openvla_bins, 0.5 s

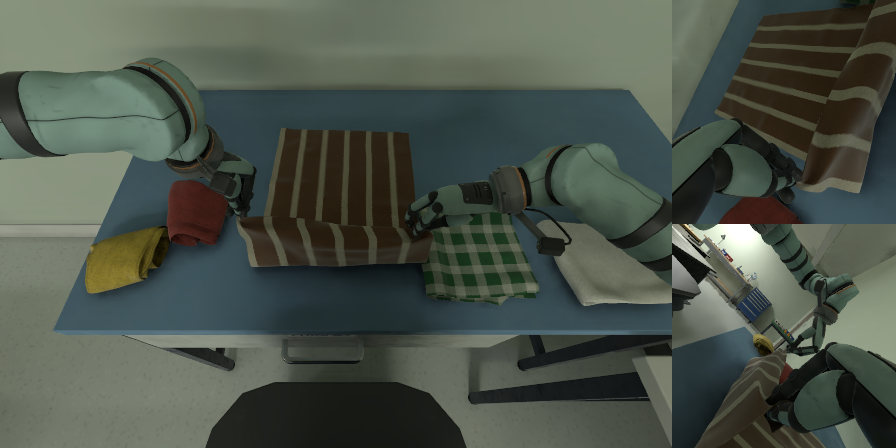R 122 7 465, -50 46 74, -87 -25 -43, 0, tips 10 36 104, 18 38 104, 2 43 106. L -149 -18 465, -16 76 63, -40 53 -75, 0, tips 11 -45 102, 19 -44 106, 4 -32 100. Base. Head 0 48. Camera 1298, 0 -52 -86

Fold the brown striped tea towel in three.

132 115 149 127 121 126 0 128 128 128 128 128 128 128 128 128 132 113 153 103 113 123 0 128 128 128 128 128 128 128 128 128 128 128 128 128 128
